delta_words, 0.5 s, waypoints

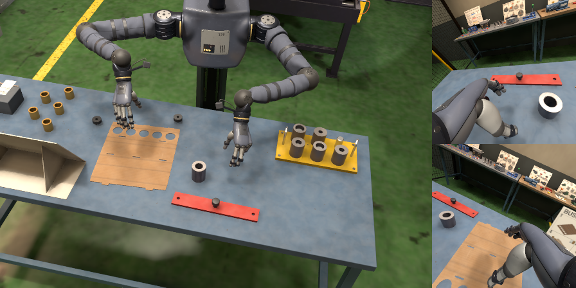R -253 1176 1267, 29 96 -5, -17 0 -98, 96, tips 15 -12 123, 21 106 124, 4 106 125, -13 107 122, -28 104 102. L 117 1254 1147, -32 94 -10, -31 0 95, 78, tips 15 0 124, 24 -93 126, 6 -93 125, -10 -40 66, -22 -39 59. Base. Camera 1371, 4 72 69, 100 -5 0

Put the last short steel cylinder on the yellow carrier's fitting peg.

R right 0 tipaway 0t500500500i500500500m500500500r500500500l500500500 L left 107 down 14 near 18 ccw 1t500501500m500500500r500500500l501501500 B500500500
